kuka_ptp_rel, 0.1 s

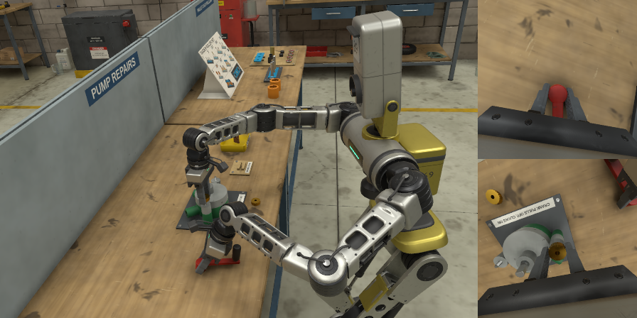R joints 95 8 -83 50 -91 99 -115, 569 -64 959, 0 0 -100, 39 92 0, 31. L joints 70 31 -70 88 -131 76 44, 598 135 866, 52 -5 -85, -15 -99 -3, 31. Torso joints 342. Base. Camera 517 1006 1725, -5 -86 -51, -99 11 -8

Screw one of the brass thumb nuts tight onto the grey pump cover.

R: PTP_REL {A1 -0.18, A2 0.14, A3 -0.05, A4 0.36, A5 -0.05, A6 -0.15, A7 0.20}
R: GRIP(0.2)
L: GRIP(20.8)
